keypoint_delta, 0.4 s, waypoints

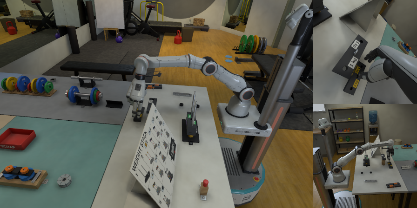R -90 720 1030, -7 96 28, -17 26 -95, 65, tips 24 54 177, 30 140 178, 6 140 178, -14 53 83, -30 54 77. Base. Camera 807, 1 56 83, 100 -3 0

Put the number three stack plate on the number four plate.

R500544500497501495499498503t500501500r500501500l501500501 B500500500
